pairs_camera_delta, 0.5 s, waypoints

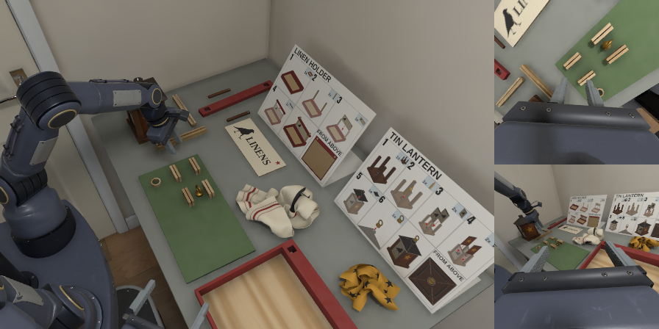R -141 268 793, 36 -58 73, 93 31 -20, 110. L -226 -61 1246, 22 56 80, -30 82 -49, 36. Base. Camera 1860, 0 -65 -76

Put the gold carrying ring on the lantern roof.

R: position x=+0 y=+0 z=+0 rotation rx=+0.0 ry=+0.0 rz=-0.1 | L: position x=+67 y=+98 z=-17 rotation rx=-1.0 ry=+11.1 rz=+33.6
